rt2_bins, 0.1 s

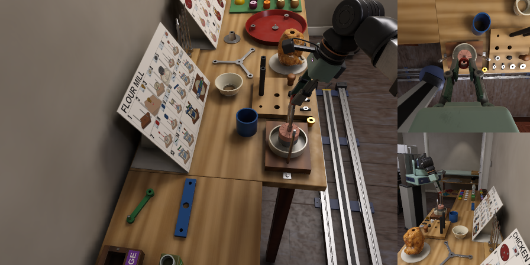R 592 -226 230, 31 19 -93, 51 -86 -1, 21. Camera 377 333 779, 48 -44 -76, -76 -64 -11

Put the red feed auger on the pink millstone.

0 128 128 118 127 127 127 220
